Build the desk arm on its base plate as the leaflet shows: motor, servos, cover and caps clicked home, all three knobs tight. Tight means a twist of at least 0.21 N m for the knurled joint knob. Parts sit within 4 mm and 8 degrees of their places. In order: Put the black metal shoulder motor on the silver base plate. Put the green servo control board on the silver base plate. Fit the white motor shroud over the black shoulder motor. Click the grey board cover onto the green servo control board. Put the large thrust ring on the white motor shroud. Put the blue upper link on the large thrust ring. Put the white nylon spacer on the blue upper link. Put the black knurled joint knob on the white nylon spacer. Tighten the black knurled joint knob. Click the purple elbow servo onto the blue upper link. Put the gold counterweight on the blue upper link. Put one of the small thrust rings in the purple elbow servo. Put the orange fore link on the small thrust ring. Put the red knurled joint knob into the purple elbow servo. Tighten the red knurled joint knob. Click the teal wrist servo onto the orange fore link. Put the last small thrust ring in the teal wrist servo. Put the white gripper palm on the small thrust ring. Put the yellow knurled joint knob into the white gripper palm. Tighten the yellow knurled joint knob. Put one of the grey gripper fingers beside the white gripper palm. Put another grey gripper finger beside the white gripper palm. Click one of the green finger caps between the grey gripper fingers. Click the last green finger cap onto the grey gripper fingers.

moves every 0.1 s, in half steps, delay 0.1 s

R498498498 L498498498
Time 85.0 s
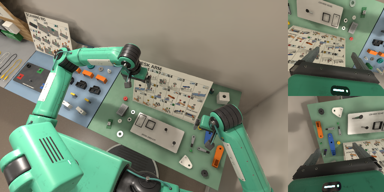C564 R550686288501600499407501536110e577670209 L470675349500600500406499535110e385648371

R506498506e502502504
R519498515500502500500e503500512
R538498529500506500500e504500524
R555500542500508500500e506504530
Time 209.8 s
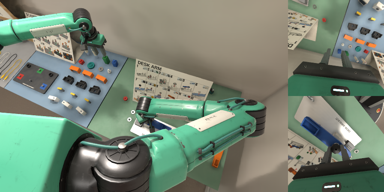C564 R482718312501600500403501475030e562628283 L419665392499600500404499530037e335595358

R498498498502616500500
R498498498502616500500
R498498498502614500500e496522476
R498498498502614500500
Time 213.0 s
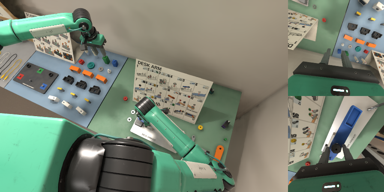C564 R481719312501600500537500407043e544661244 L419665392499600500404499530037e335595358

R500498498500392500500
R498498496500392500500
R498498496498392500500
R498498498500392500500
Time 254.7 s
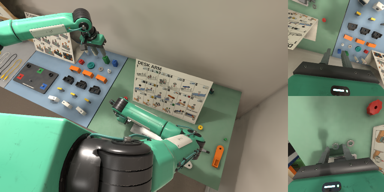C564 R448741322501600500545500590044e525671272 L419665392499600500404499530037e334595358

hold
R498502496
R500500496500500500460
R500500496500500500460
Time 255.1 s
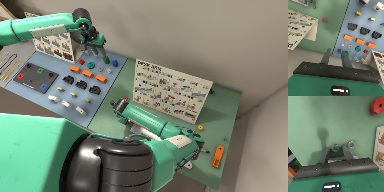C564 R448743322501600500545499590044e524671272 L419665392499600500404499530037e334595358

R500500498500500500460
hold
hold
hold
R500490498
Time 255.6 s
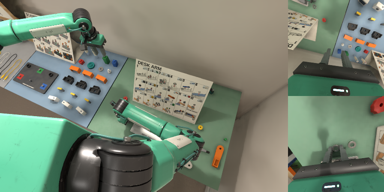C564 R448743322501600500545500590025e524671272 L419665392499600500404499530037e335595358

R502478498
R506462498
R510448495
R517432491
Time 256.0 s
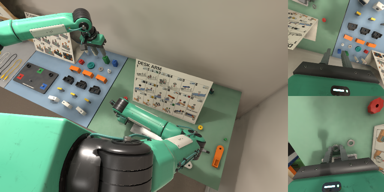C564 R449738322501600500545500590025e527669272 L419665392499600500404499530037e334595358

R527422488
R535414485
R541412483
R551420478
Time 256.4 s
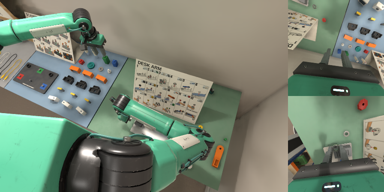C564 R455721319500600501545499589025e536664272 L419665392499600500404499530037e334595358

R562434473
R576452468e567452461
R588464464
R591474461
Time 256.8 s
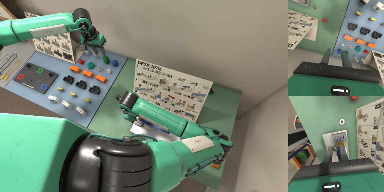C564 R469709314500600500545500589025e550653264 L419665392499600500404499530037e334595358

R595476461
R595480461
R596480463
R590484465
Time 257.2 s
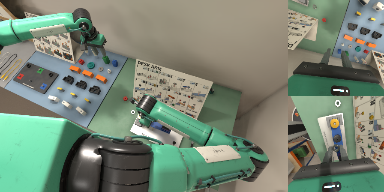C564 R490704306501600500545500589025e566634252 L419665392499600500404499530037e335595358

R580488466
R560494474
R543498481
R523502490
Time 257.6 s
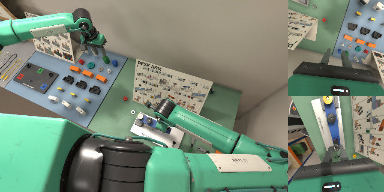C564 R505702300501600500545500590025e574617245 L419665392499600500404499530037e334595358

R506500496
hold
hold
R498498498
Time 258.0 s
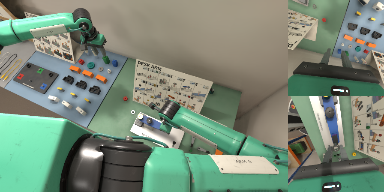C564 R507703300501600500545500590025e574616244 L419665392499600500404499530037e334595358

hold
R498498498
R496498498
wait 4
R498500498
R498504498502500500500
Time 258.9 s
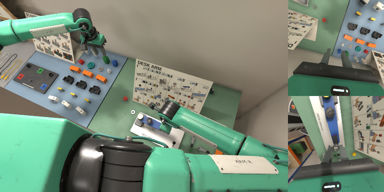C564 R507703300501600500545500590025e574616244 L419665392499600500404499530037e334595358

R498506496
R498506496
R498506498
R498508498
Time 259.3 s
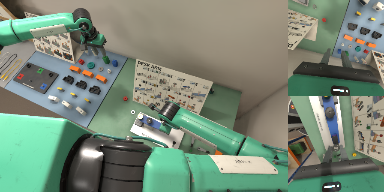C564 R507704299501600501545499590025e574617244 L419665392499600500404499530037e334595358

R498510498
R498510498
R498508498
R498508498
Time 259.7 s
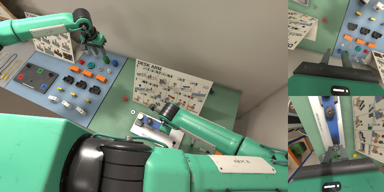C564 R507707299501600501545499590025e573618244 L419665392499600500404499530037e334595358

R498508500
R498508500
R498508498
R498508498
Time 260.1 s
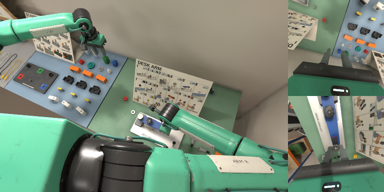C564 R507709300501600501545499590025e573620244 L419665392499600500404499530037e334595358

R498508498
R498508498
R498508498
R498508498
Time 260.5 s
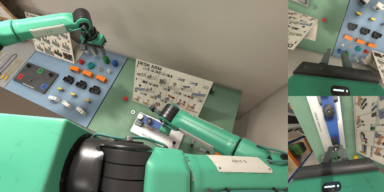C564 R507711300501600501545499590025e572621244 L419665392499600500404499530037e334595358

R498508498
R500506498
hold
hold
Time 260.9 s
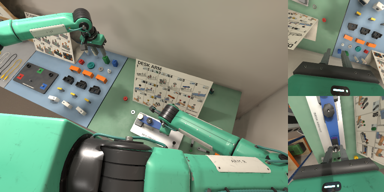C564 R507712300501600501544499590025e572622244 L419665392499600500404499530037e335595358

R498498498
hold
hold
hold
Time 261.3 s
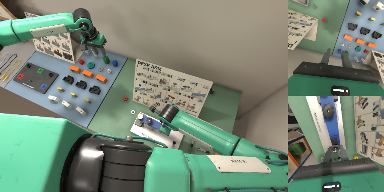C564 R507712300501600501545499590025e572622244 L419665392499600500404499530037e335595358

R498498498500500500515
R498498498500500500509
hold
hold
R500494498
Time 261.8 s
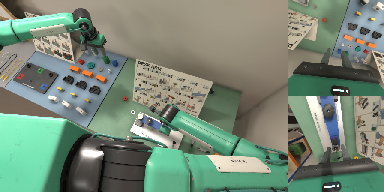C564 R507712300500600501545499590034e572622244 L419665392499600500404499530037e334595358

R502486496500502500500
R512478493500510500500
R529476486500520500500
R548484476500534500520
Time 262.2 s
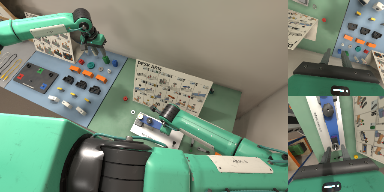C564 R509709299500600500549499587034e574616243 L419665392499600500404499530037e334595358

R570500467500548500500
R585516462500558500500
R593528459500562500500
R595536459500564500500
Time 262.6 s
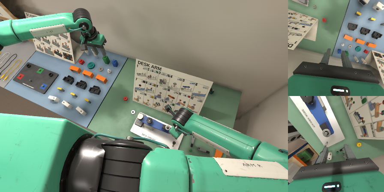C564 R524710292501600500576499565054e578599239 L419665392499600500404499530037e334595358

R597540459500566498500
R595540459500566498500
R595540457500564500500
R593542457500564500500
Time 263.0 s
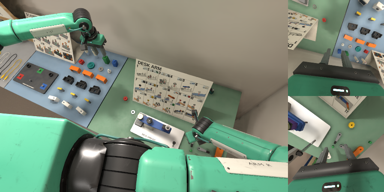C564 R545719284501600500597499522054e579590238 L419665392499600500404499530037e334595358

R591546459500562500500
R589546459500560500500
R583544462500556500500
R572540469500550498500
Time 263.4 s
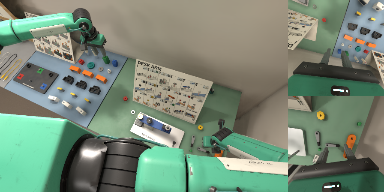C564 R564729276500600499598500478054e579591237 L419665392499600500404499530037e334595358

R554532474500538498500
R535518483500524498500
R515506491500512498500
hold
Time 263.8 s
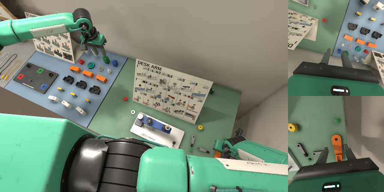C564 R575735271500600499589499455054e578594237 L419665392499600500404499530037e334595358

hold
hold
hold
R498516500
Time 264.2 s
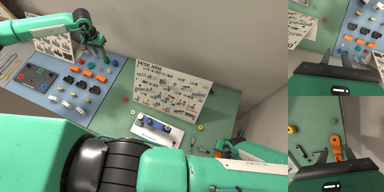C564 R575735271501600499589499454054e578594237 L419665392499600500404499530037e334595358

R496534500502498500500
R496536498
R498526498
R498514498
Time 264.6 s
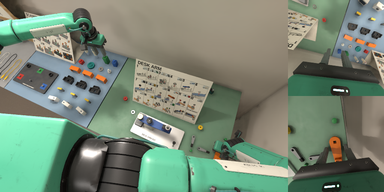C564 R575742271501600500589499455054e577601236 L419665392499600500404499530037e334595358

hold
R498498498
R498498498500500500460
R498498498500500500460
R498498498500500500460
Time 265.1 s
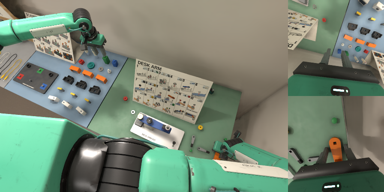C564 R575743271501600500589499455037e577602236 L419665392499600500404499530037e334595358

R498498498500500500490
R498498498500500500490
R498498498500500500490
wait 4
R494486500
R488474503500496500500
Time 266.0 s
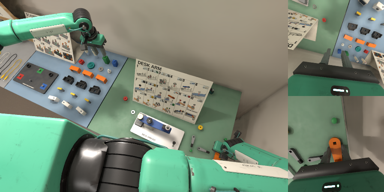C564 R575743271500600500589500455034e577601236 L419665392499600500404499530037e334595358

R475458508500490500500
R457448513500486500500
R435440521500480500500
R418438524500474500500
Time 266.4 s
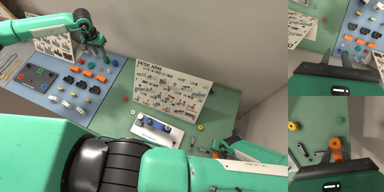C564 R569734274501600500593499462034e578593237 L419665392499600500404499530037e334595358

R410438527500470500500
R408440529500468500500
R406444531500468500500
R406444531500468500500
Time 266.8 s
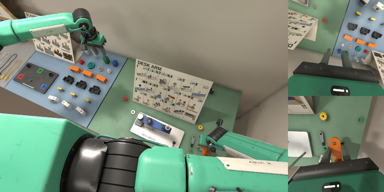C564 R550722280501600500599499483034e579589238 L419665392499600500404499530037e334595358

R404444529500468502500
R404444529500468502500
R402446531500468500500
R404448531500470500500
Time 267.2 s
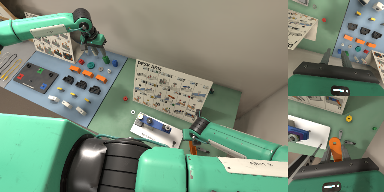C564 R531710287501600500600499507034e578593238 L419665392499600500404499530037e334595358

R408458529500470500500
R418470526500472500500
R433484521500478500500
R451494514500484500500
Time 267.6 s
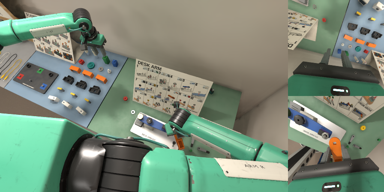C564 R513703293501600500596499527034e576608240 L419665392499600500404499530037e334595358

R472498506
hold
R498498498
hold
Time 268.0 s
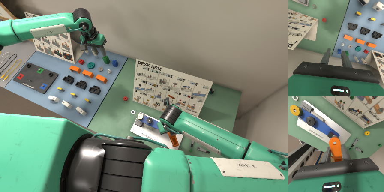C564 R508702295501600500595499532034e575613240 L419665392499600500404499530037e334595358

hold
R498500500
R498502500500498500500
R498504498
R498504498
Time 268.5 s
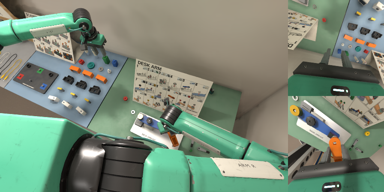C564 R508703295501600500594499533034e575613240 L419665392499600500404499530037e334595358

R496506498
R496510498
R498510498
R500510498
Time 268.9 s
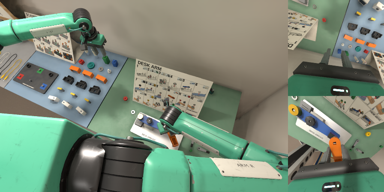C564 R508705295501600500594499533034e574615240 L419665392499600500404499530037e334595358

R498510496
R498510496
R498508498
R498508498
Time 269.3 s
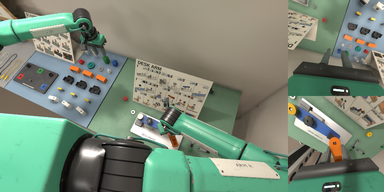C564 R508708295501600500594499533034e574616240 L419665392499600500404499530037e334595358

R498510498
R498510498
R498510498
R498508498500498500500
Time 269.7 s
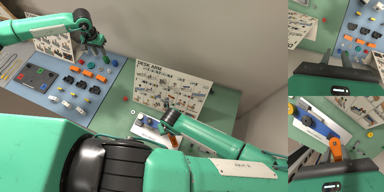C564 R508710295501600500594499533034e573618240 L419665392499600500404499530037e334595358

hold
hold
R498498498
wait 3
R498498498500500500514
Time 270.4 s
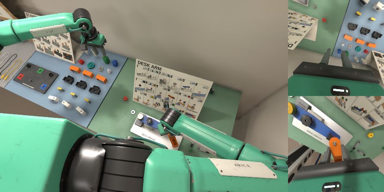C564 R508710295501600500594499534034e573618240 L419665392499600500404499530037e335595358

R498498498500500500510
hold
R498490500
R496478504500498500500
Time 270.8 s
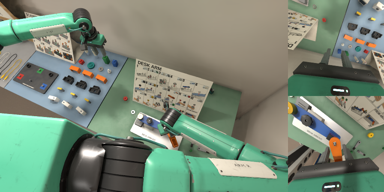C564 R508710295500600500594500534044e573618240 L419665392499600500404499530037e334595358

R487468517502488500500
R476468534502478500500
R464480557500468498503
R455494573500456498500
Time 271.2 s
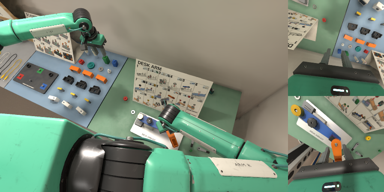C564 R505705300500600501590499544044e572623244 L419665392499600500404499530037e334595358

R446510584500448500500
R440520589500444500500
R434526589500444500500
R432528585500444498500
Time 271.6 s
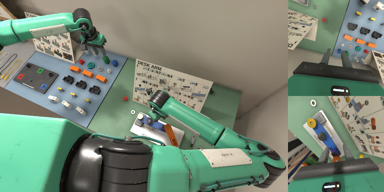C564 R494708318501600500567500574047e561641260 L419665392499600500404499530037e335595358

R428528579500444498500
R423528576502442500500
R417530572502442502500
R415530566500444500500
